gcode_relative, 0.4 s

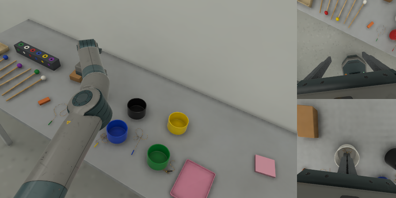R 805 -354 829, 0 1 -100, -48 -88 0, 3. L 644 80 1038, 0 0 -100, 0 -100 0, 128. Camera 54 -502 1630, 67 -10 -74, -7 -100 7

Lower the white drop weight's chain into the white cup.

T1 G91 G1 X-0.4 Y0.0 Z-1.0 A0.0 B0.0 C0.0 S0.2
